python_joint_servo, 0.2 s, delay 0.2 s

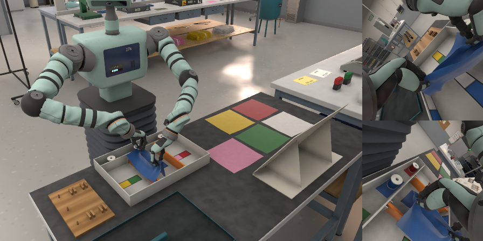R joints 61 62 -83 115 102 -40 -25, 360 -117 93, 0 2 -100, 1 100 2, 0, tips 13 38 103, 19 45 105, 4 40 103. L joints 69 9 -63 54 106 -63 -29, 493 -119 95, 0 -2 -100, 1 100 -2, 0, tips 12 -32 103, 17 -44 105, 3 -46 104. Torso joints 315. Base. Camera 1306 -686 856, -66 56 -50, 65 76 0
right.servo_j([1.069, 1.085, -1.447, 2.002, 1.772, -0.697, -0.433])
right.gripper.move(0.000)
right.move_thumb(0.013, 0.038, 0.103)
right.move_index(0.019, 0.045, 0.105)
right.move_middle(0.004, 0.040, 0.103)
left.servo_j([1.199, 0.154, -1.096, 0.938, 1.843, -1.107, -0.500])
left.gripper.move(0.000)
left.move_thumb(0.012, -0.032, 0.103)
left.move_index(0.017, -0.044, 0.105)
left.move_middle(0.003, -0.046, 0.104)
torso.move(0.315)
base.move(0.000, 0.000, 0.000)

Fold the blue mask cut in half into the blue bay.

right.servo_j([1.070, 1.096, -1.444, 2.008, 1.782, -0.700, -0.439])
right.move_thumb(0.015, 0.049, 0.098)
right.move_index(0.017, 0.036, 0.101)
right.move_middle(0.003, 0.039, 0.102)
left.servo_j([1.204, 0.153, -1.097, 0.943, 1.841, -1.108, -0.490])
left.move_thumb(0.014, -0.045, 0.098)
left.move_index(0.016, -0.034, 0.100)
left.move_middle(0.003, -0.043, 0.103)
